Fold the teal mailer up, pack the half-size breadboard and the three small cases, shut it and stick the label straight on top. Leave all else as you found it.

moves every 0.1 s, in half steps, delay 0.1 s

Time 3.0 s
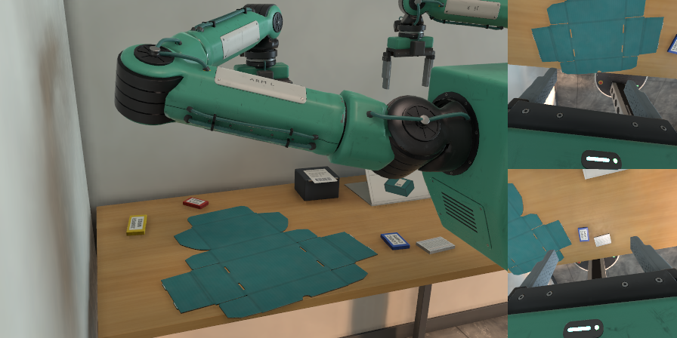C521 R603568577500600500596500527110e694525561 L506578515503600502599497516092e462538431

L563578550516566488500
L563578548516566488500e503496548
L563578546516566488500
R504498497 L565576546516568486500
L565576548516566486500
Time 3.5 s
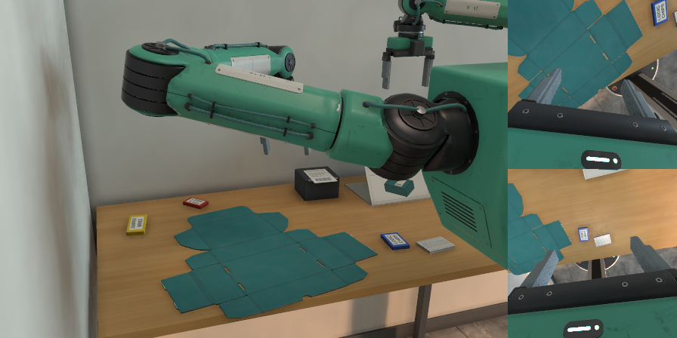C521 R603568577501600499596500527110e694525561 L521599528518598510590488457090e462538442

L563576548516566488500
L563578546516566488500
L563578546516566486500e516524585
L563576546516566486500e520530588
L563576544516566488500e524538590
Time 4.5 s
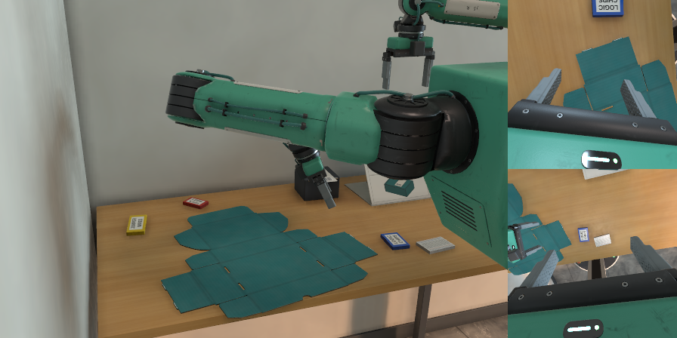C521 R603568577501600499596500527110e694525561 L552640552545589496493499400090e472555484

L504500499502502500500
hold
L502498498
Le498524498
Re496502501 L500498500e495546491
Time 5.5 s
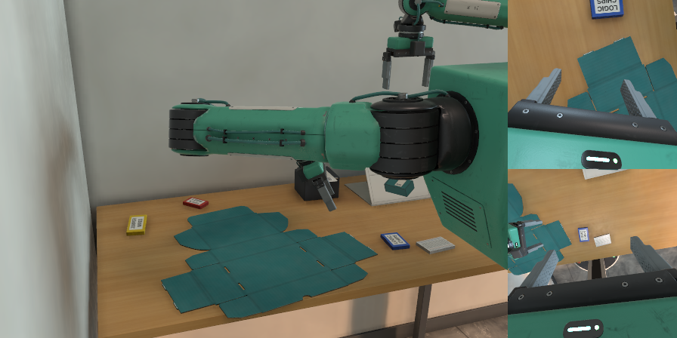C521 R603568577500600499596500527110e694524561 L553640553546589496491500400090e471570483

Le502520498
hold
hold
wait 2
R499500494498500502500
R492506487495502505500
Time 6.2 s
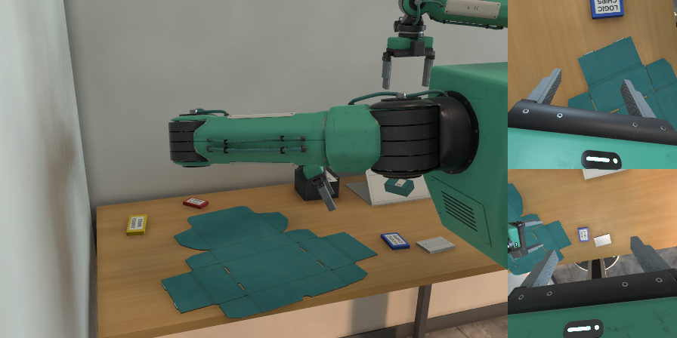C521 R603568577500600499596500527110e694524561 L553640553546589496491500400090e471575482

R483514476491504507500
R471520466485506510500e489516508
R462524455480510513500e489516508
R454528442474514518500e487522510
R448528428466516519500e487530512
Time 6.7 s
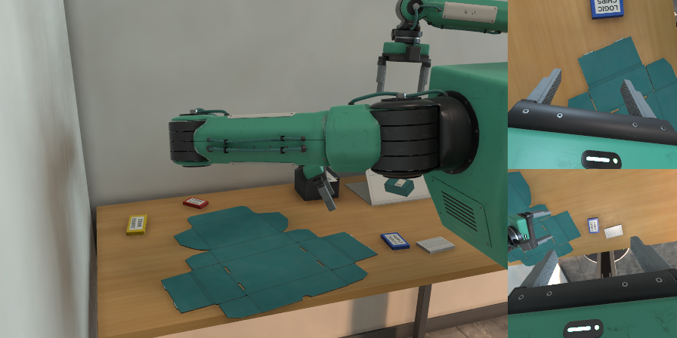C521 R597572571493599489597509522110e693527562 L553640553546589496491500400090e471575482

R441526419460520520500e485532512
R435522410452524521500e484536512
R432516400446530517500e484540512
R429506395437536515500e482550515
R425496393429540512500e482554515
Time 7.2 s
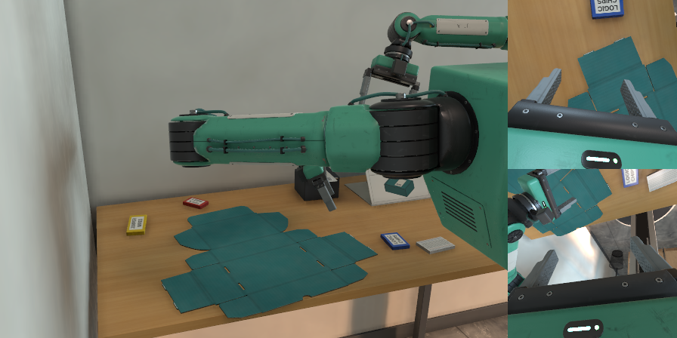C521 R581579549473586457596528495110e689535565 L553641553546589496491500400090e471575482

R425484395422544507500e478554513
R426476405415548499500e477556511
R426468417408552490500e481564511
R426468431399554482500e477570509
R428472449393554472500e479572507
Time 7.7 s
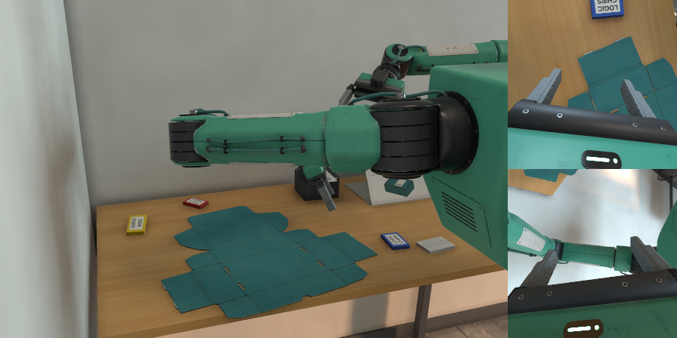C521 R561575524447543427582505443110e684548568 L553641553546589496491500400090e471575482

R431482469388554463500e481578507
R435496485385554453500e478580501
R443512496384550445500e482574498
R454524502383542439500e483568496
R466526505383532439500e487558496
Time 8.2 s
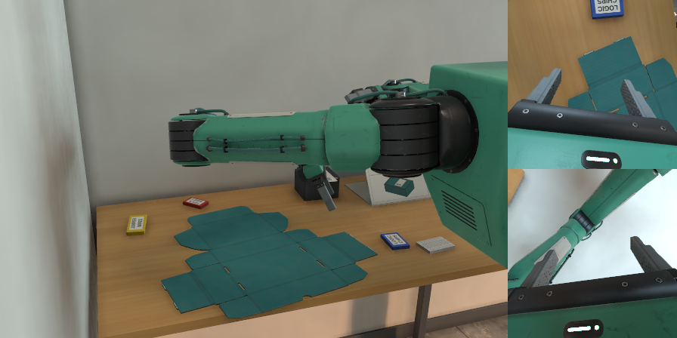C521 R543572517419500441536420451110e679565569 L553640553546589496491500400090e471575482

R480522505387524441500
R490522501389520442500
R495522493391516442500
R500528484393512442500
R507534475393508440500e495524495
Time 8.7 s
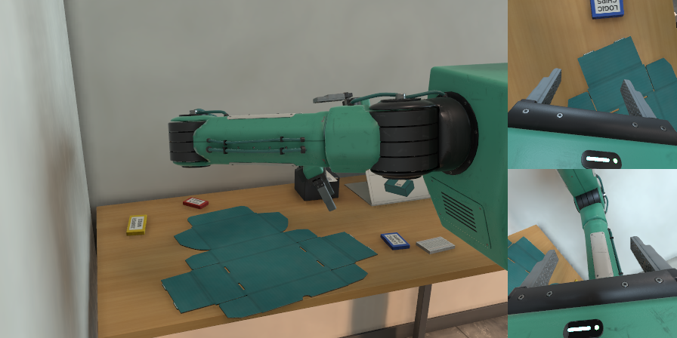C521 R537579518408500462481413546110e677577568 L553640553546589496491500400090e471575482

R514538466395506440500e497526494
R520542453399504437500e495522495
R524554442405502428500e487514496
R527580432422502418500
R528608436454500413500
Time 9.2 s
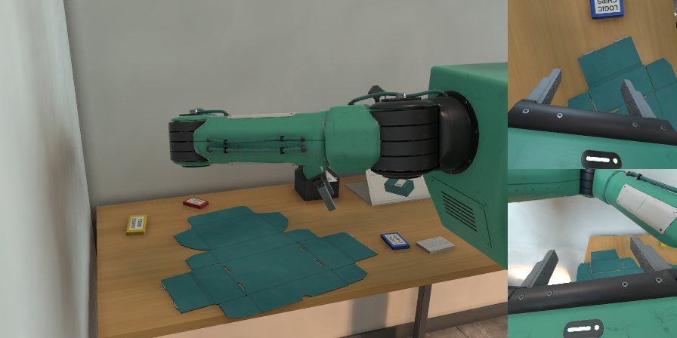C521 R540590508411519458458504591110e675585566 L553640553546589496491500400090e471575482

R528620454485500419500e449484499
R531616478506500428500e449486497
R537608493517500435500e451484497
R541594504522502440500e451478497
R544582510523504444500e455480496
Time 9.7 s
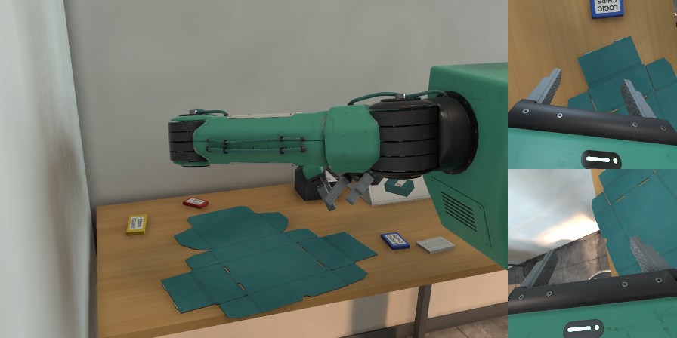C521 R547619499440566455479541589110e664582565 L553640553546589496491500400090e471575482

R547570518523506448500e457482494
R547558520524506454500e461486493
R545546522523506459500e463486493
R542536525521506463500e469486494
R537526523520506469500e469486492
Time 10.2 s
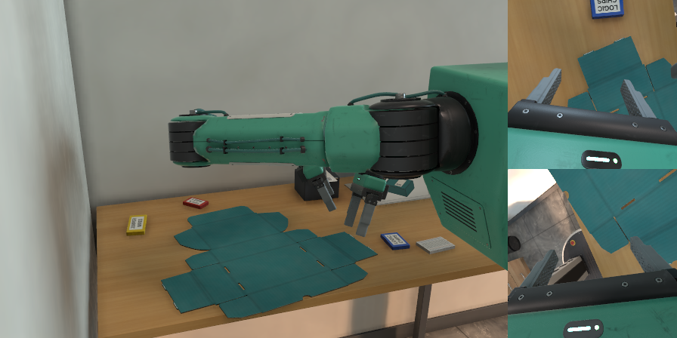C521 R559637503474593474499527596110e653578564 L553641553546589496491500400090e471575482

R533520520519506473500e475492493
R528514516517506477500e479492495
R522510515514504482500e483492496
R518506512511502488500e490494497
R513502508507502493500e492496497
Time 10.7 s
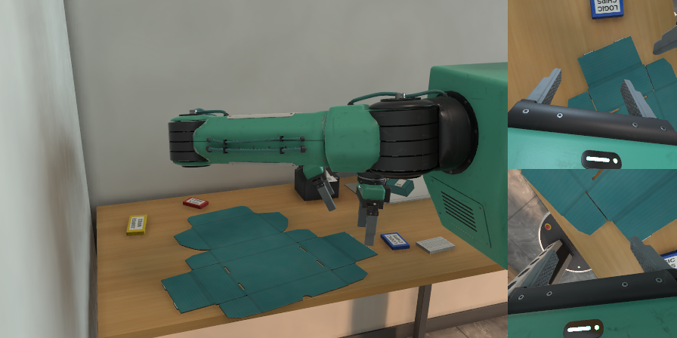C521 R566643509496599490508511599110e647575563 L553640553546589496491500400090e471575482

R508500503503502495500e496498499
Re500502500
hold
hold
hold
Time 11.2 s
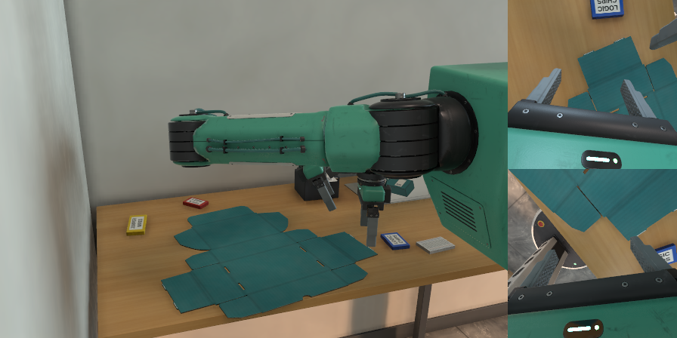C521 R568644510499600493510507599110e646574562 L553640553546589496491500400090e471575482

hold
R504496497
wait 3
B501500502
B503499510
B507497524
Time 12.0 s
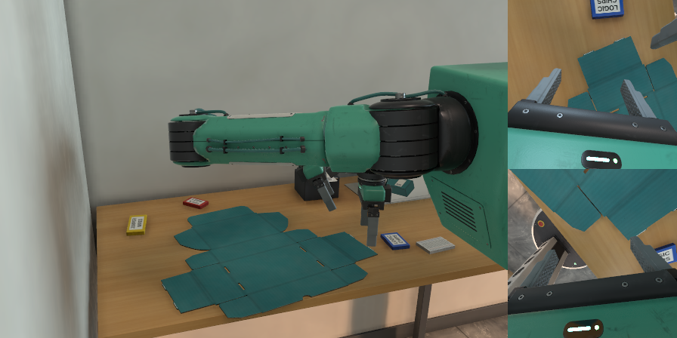C521 R568643510499600493510507599110e646574563 L552640553546589496491500400090e471575482

B512496538
B516495551
B519494561
B522493569
B523493574
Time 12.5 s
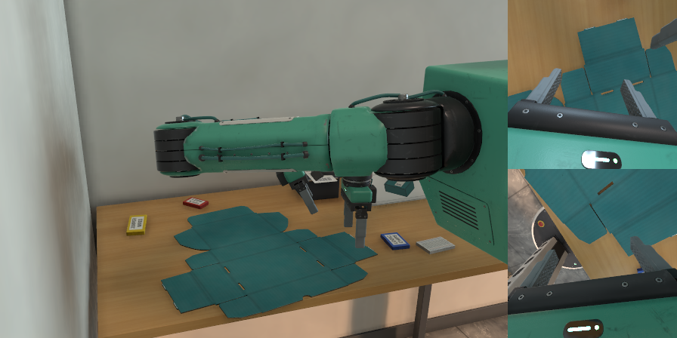C521 R557643508501600493495507600110e627574571 L536641548546589503506500400090e466575465

B524493577
B524493576
B523494573
B520494566
B517495556
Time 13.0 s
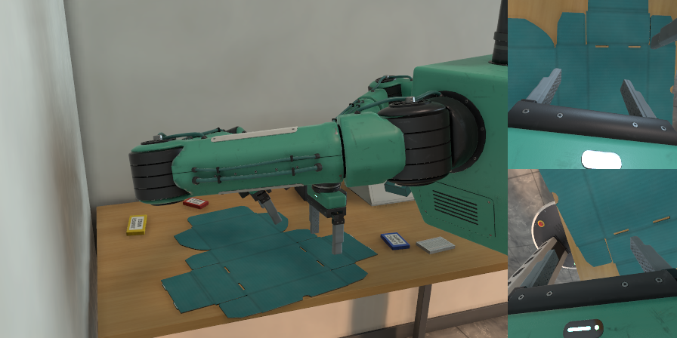C521 R540643500503600493468507595110e590574580 L508641533544589515532500405090e463575435

B514495545
B510497532
B505498516
hold
hold
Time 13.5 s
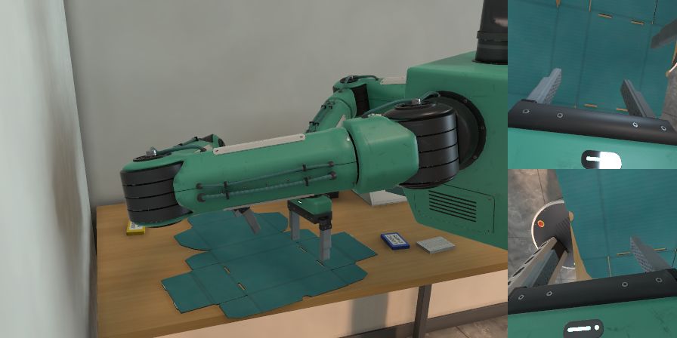C521 R531643494504600494455507589110e570574580 L496641522541589521546500411090e465575418

hold
hold
R502506500500500500490 L502506500
R504538497506500503500 L500540502
R505576495513498506500 L500580502
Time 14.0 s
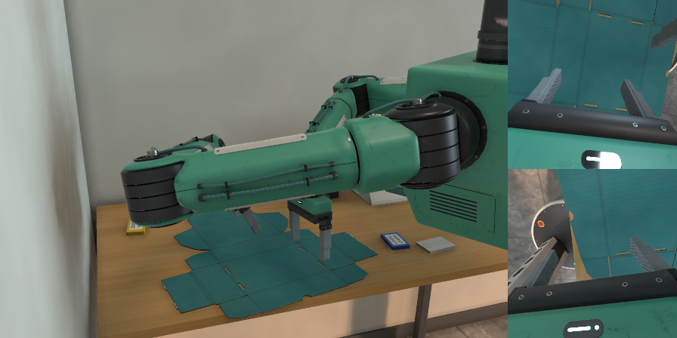C521 R532644494503600494455507589100e570575580 L496641522541589521545500411090e465575419

R507594493515498508500 L498602502
R507592493513498508500 L496600501e509544519
R505570495 L500572500e506528515
R504546499 L502540502
R504520501 L502524502
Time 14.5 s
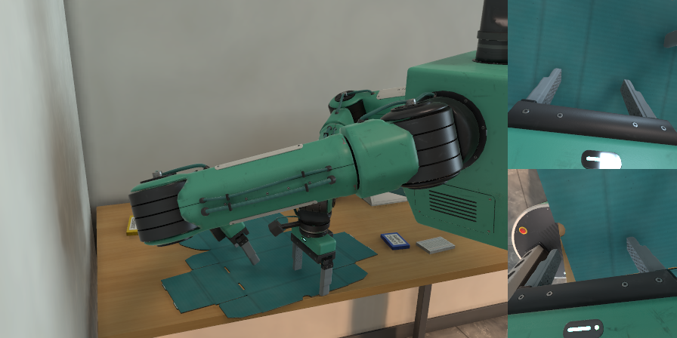C521 R532665492498600504454496589100e567584573 L495663522542589521545500411090e467585422

R504514501 L502520500
L502516498
L502516498498500502500
R502512502504500501500
hold
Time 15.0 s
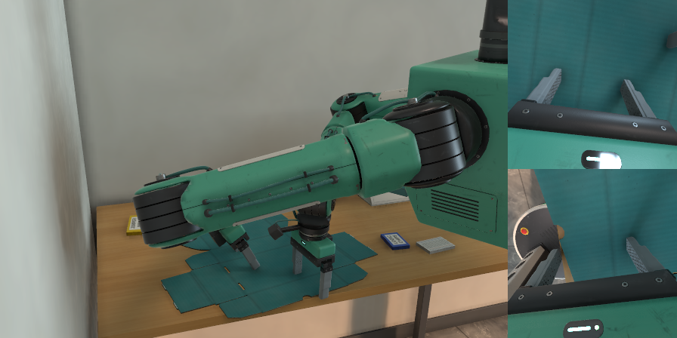C521 R532666492499600502454498589099e568585574 L495666523541589521545500411090e467586423

R503512504
R496508517 L502520498
R488504530 L502524498
R488502532
R491502523
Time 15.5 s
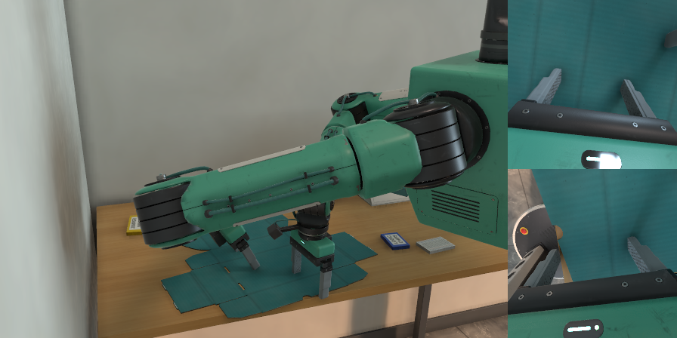C521 R532666493499600502454498589102e568585574 L495666523541589521545500411090e467587423

R494496515
R494488515e496482503
R492480515e494474503
R492476513e497478505 L505526495
R492474513
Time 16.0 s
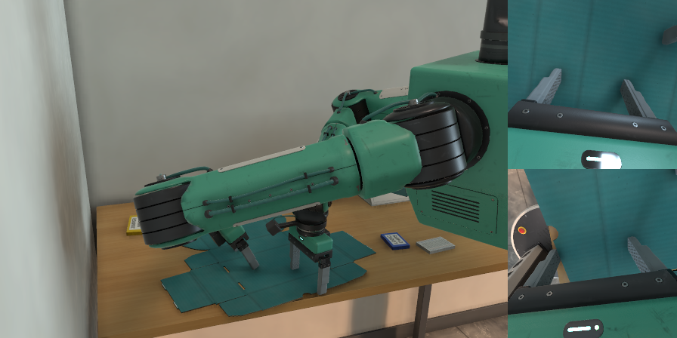C521 R531664495499600503454497589102e568583576 L495666523541589522546500411090e467587423

R490470515
R489468520
R490472517
R501506494
R514538470
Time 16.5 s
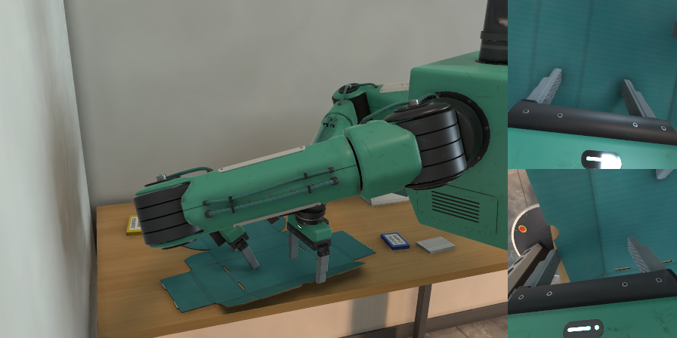C521 R531658497499600503453497588102e569579577 L495666523541589521546500411090e467587423

R513544474
R505526493
R496512513
R493500519500500502500
R492486515507500505500
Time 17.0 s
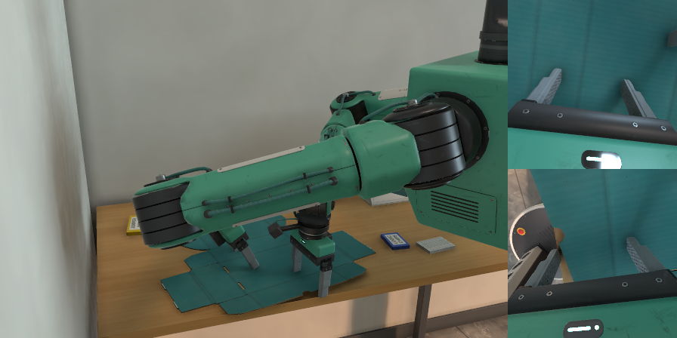C521 R532666494498600504454495589100e568584574 L495666523541589521546500411090e467587423

R495470511513500506500e485466490
R494452513517500508500
R491438519515500508500
R486436528515502508500
R481442539515502508500
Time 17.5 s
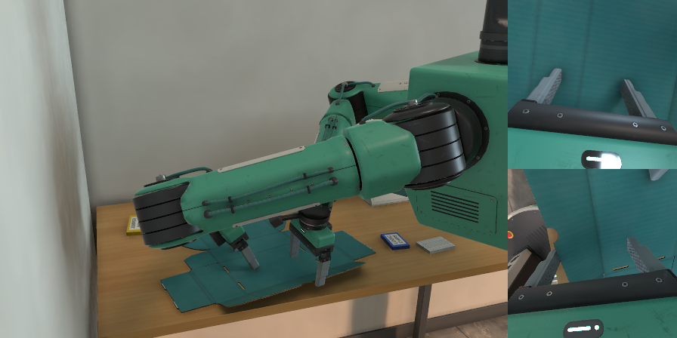C521 R530657497493599514454484588101e565576573 L495666523541589521546500411090e467587423

R476462550
R472484558505500503500
R468502565
R469512567e520490528
R470522563
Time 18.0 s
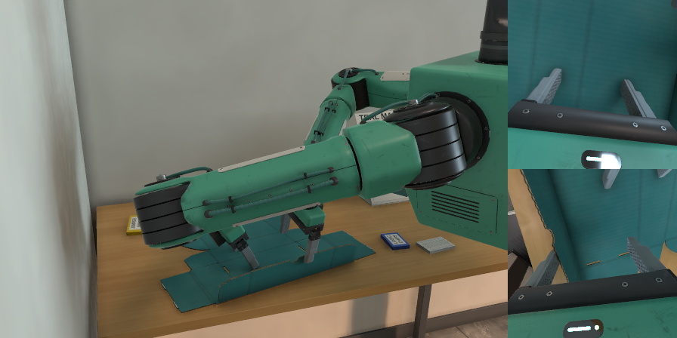C521 R524649508489597520455477586101e568569578 L495666523541589521546500411090e467587423

R473534556
R480554545
R486564534
R495556521
R496554517
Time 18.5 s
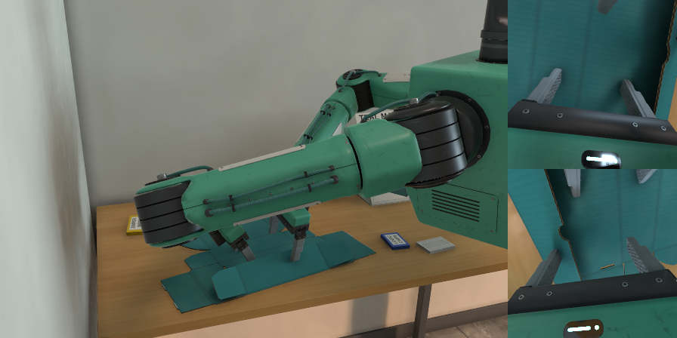C521 R518656519489598518455479587099e572571583 L495666523540589521546500411090e467586423

R498548514
hold
hold
hold
R501532508513502504500
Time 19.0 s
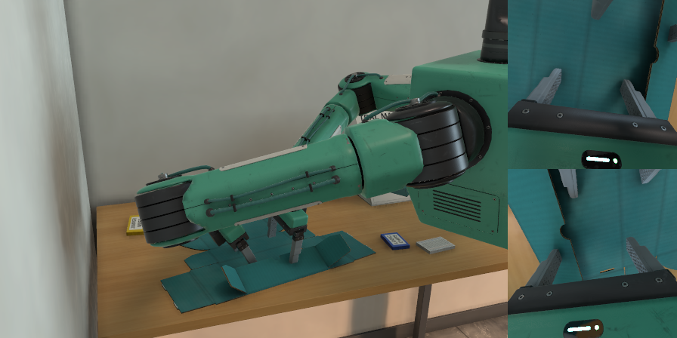C521 R518659521491598516455482587098e573574584 L495666523540589521546500411090e467587423

hold
hold
hold
hold
hold
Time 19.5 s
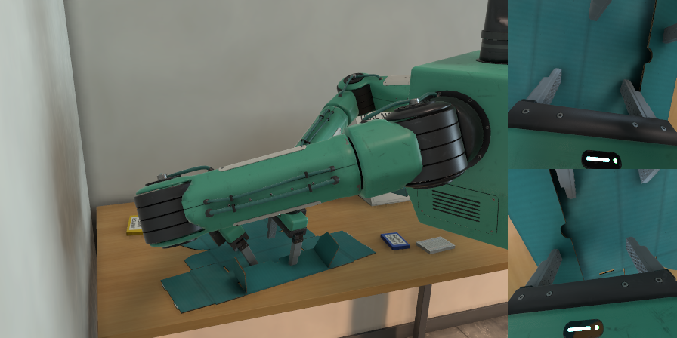C521 R517660521490598518455480587098e572574583 L495666523541589521546500411090e467587423

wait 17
R503522506506500501500
R503494504495500497500
R503464504483500490500
R504434501483500490500e517470524
R504422499485502492500e515460522
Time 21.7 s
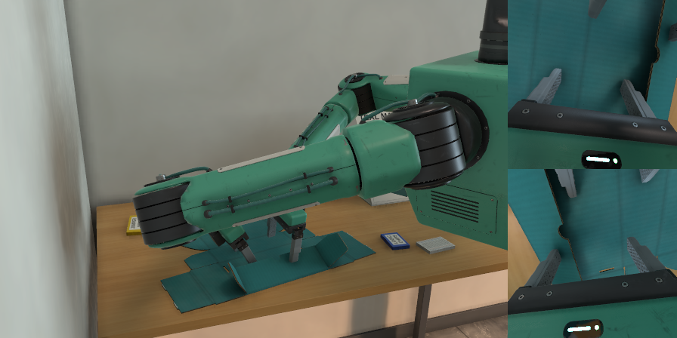C521 R518657521494599511454488588100e575573586 L495666523541589521546500411090e467587423

R511434488485512492500
R518454485485524492500
R526474480485530492500
R531490478485532490460
R535500475486534490460
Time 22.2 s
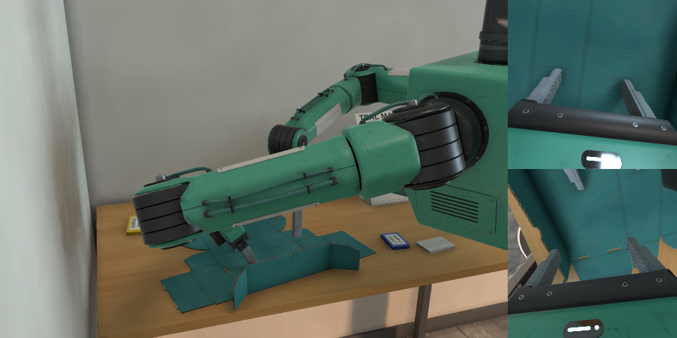C521 R521642518502600497467504594100e578568591 L495666523541589521546500411090e467587423

R535502475486534488460
R533500475488534487460
R533500475488534487460
R535502475492534489462e511510509
R537502475495534491500
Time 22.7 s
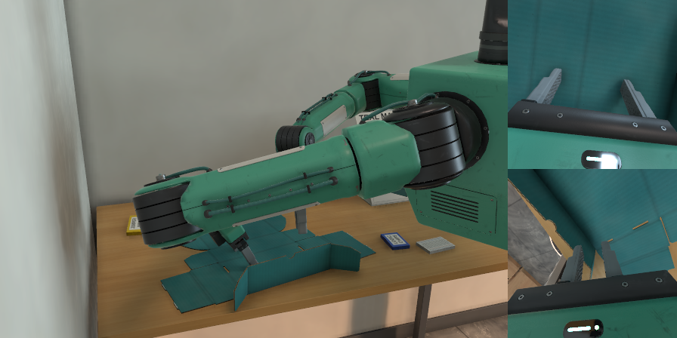C521 R530641512509598484498516599019e582574593 L495666523541589521546500411090e467587423

R537500473499536490500
R537502473501536492500
R537502473503536492500
R537500473503536492500
R539500473503538492500
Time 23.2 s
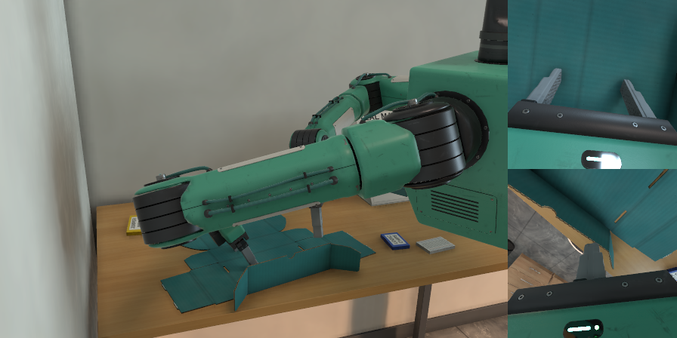C521 R539642505511597480531516594000e583575594 L495666523541589521546500411090e467586423

R539500473503538492500e497504496
R537502473503536492500e498504498
R535502475503536494500e497506496
R535510477505536495500e495508493
R534516479510536497500e491506491
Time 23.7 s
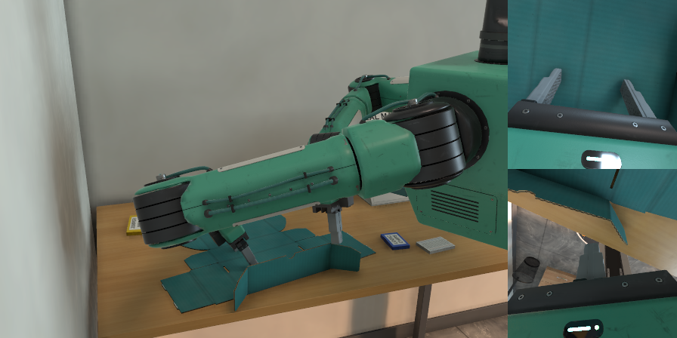C521 R549642498511597479562510578000e582577593 L495666523541589521546500411090e467587423

R528526486512534498500e488508487
R523534493514534500500
R516538500514536500500
R513544504514534502500
R512564513519522507500
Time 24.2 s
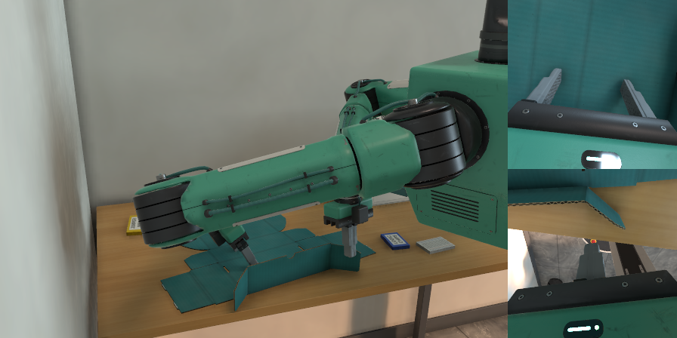C521 R556649495507599487583501555000e579579589 L495666523541589521546500411090e467586423

R515580520524510513500
R520560542517504510500e509512507
R523528562e535492536
R515508550
R509502521
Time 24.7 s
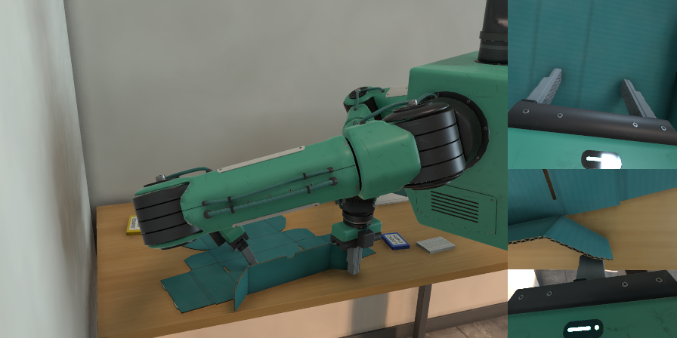C521 R560664503500600500589500545000e581584590 L495666523541589521546500411090e467587423

hold
hold
hold
hold
R498500502
R496502503
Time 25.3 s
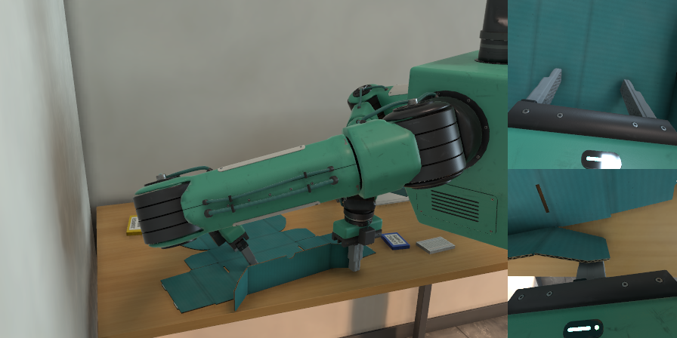C521 R561664505500600500589500545000e583583592 L495666523541589521546500411090e467586423

hold
hold
hold
R497500535
R487500566
R468500577495500509500
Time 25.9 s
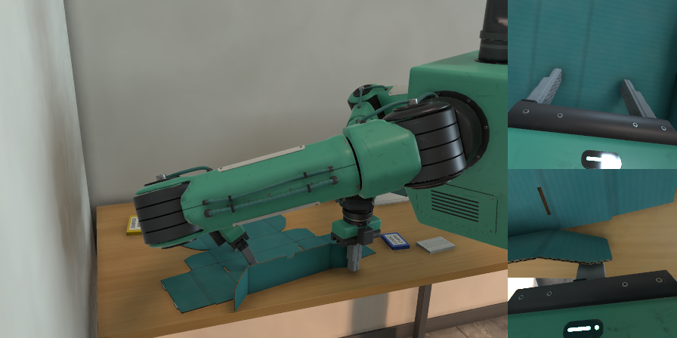C521 R560664508500600500589500546000e585583593 L495666523541589521546500411090e467586423

R448500562490500517500e552482541
R433500539489500524500e540494529
R424498516486500528500e528506516
R426500488484500532500e517524504
R431500465484500532500e503534494
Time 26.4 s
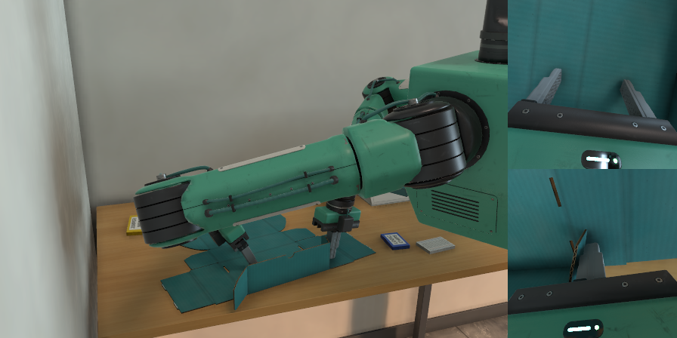C521 R546664521485598492588517545000e596580602 L495666523541589521546500411090e467586423

R447500441489500524500e483540480
R465500438492500515500e472534472
R491500481499500504500
R515500536501500496500
R536498560506500487500
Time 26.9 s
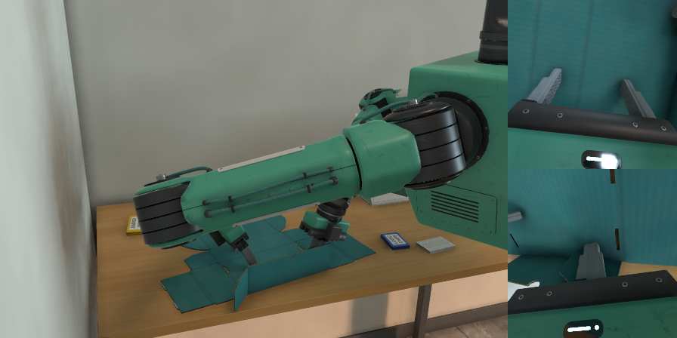C521 R534664510468593484583536543000e593587599 L495666523541589521546500411090e467587423

R551500550511500478500e513462518
R557500531513500474500
R557492516513500474500
R544458508509500481500
R525420509507500489540e497438510
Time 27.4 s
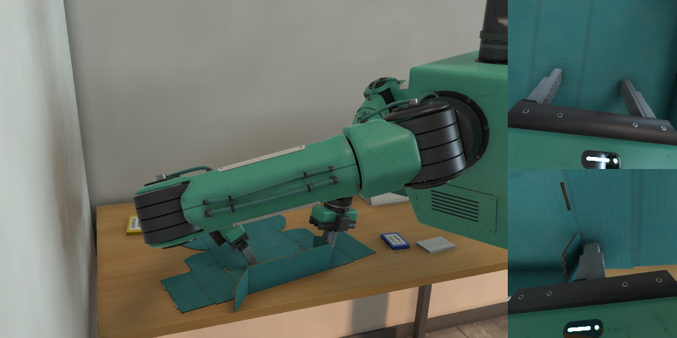C521 R546664521485598492588517545000e597579603 L495666523541589521546500411090e467586423

R523404519503500494540e515428518
R533412534503500494540e536432527
R550446554503500494540e564452538
R560484569503500494540e580472540
R557530565501500494529
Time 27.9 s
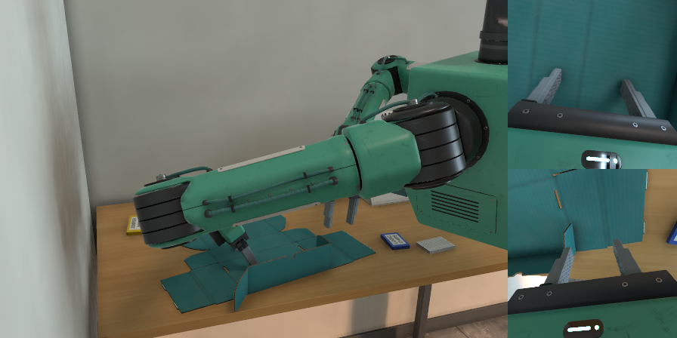C521 R555644528491600496589509546070e604564609 L495666523541589521546500411090e467587423

R541566549501500494500
R524592525
R509596509504500497500e495558493
R502574502e486542490
R500542500
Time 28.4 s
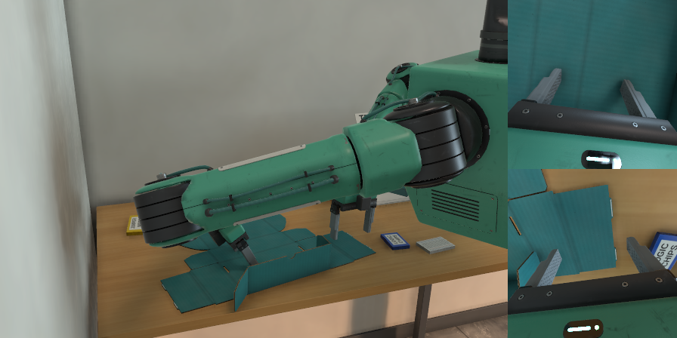C521 R564661539495600497589505546099e614572613 L495666523541589521546500411090e467586423

R500518498
hold
hold
hold
R474504500498498502500 L505528495
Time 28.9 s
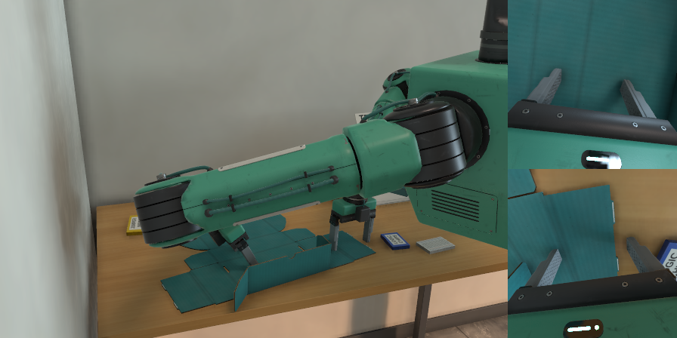C521 R564666539496600499589504546099e613575612 L495666523541589521546500411090e467586423

R451502499498496502500 L505530495
R454502500498496502500
hold
R486496500 L507532495
R486490498 L507532495500502500500
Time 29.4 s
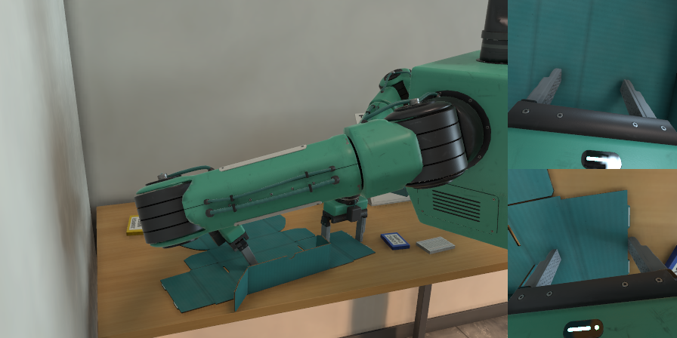C521 R559666539498600498588503547102e609575610 L494666523540589521546500411090e467587423

R486482498
R483476496499498506507
R481472495
R479470495e492480497
R475468491
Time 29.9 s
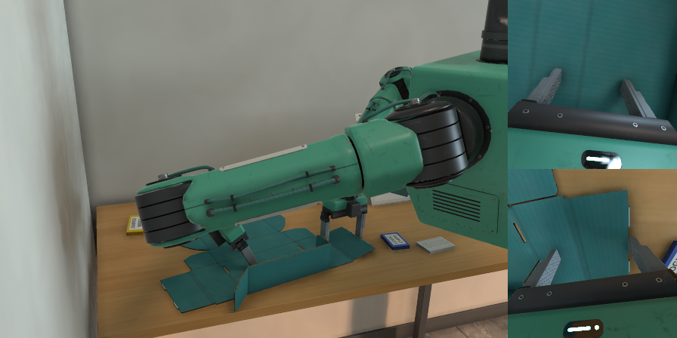C521 R559662539498600498588503547103e609573610 L494666523540589521547500411090e467587423

R470466490
R466468486
R468476488
R494502501
R523530517
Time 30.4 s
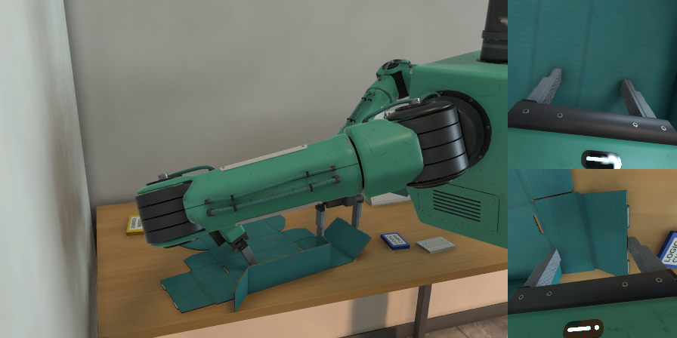C521 R555654537499600499588501547102e605568609 L494666523540589521547500411090e467587423

R531550522e542528514
R526554517498498502510e525526507
R515542506
R500526498500500500491
R487512494
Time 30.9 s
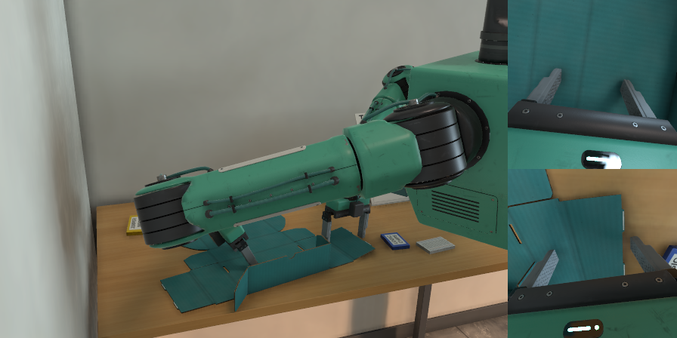C521 R560664540496600497588505548110e612573612 L494666523541589522547500411090e467587423

R483502490
R485486490497500508500
R489470493492500517500
R485452492489500522500
R480440489487500522500e536478513
